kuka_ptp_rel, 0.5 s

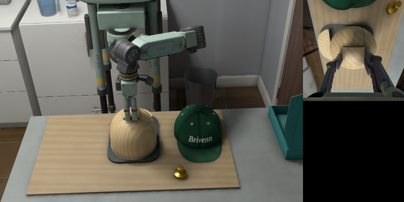R joints -65 110 69 108 64 102 -140, 649 44 977, 1 -1 -100, 100 1 1, 57. Torso joints 578. Base. Camera 1820 138 1898, -80 -1 -60, 1 100 -4

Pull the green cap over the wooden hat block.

PTP_REL {A1 0.03, A2 -0.05, A3 0.09, A4 0.06, A5 0.10, A6 -0.07, A7 0.01}
GRIP(67.6)
